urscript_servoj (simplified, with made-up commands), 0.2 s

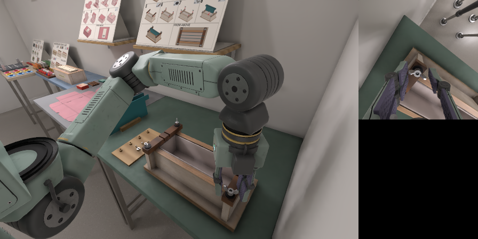R joints -19 113 70 116 60 96 -138, 495 -279 140, 0 0 -100, -58 82 0, 39. Torso joints 618. Base. Camera 252 -349 478, 64 55 -54, 62 -78 -5
servoj([-0.3328, 1.9796, 1.2234, 2.0275, 1.0492, 1.6767, -2.4118])
rq_move(173)
set_torso([0.618])
set_base([0.000, 0.000, 0.0000])

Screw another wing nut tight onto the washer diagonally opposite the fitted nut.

servoj([-0.3542, 2.0434, 1.2525, 2.0261, 1.0091, 1.6211, -2.8510])
rq_move(255)
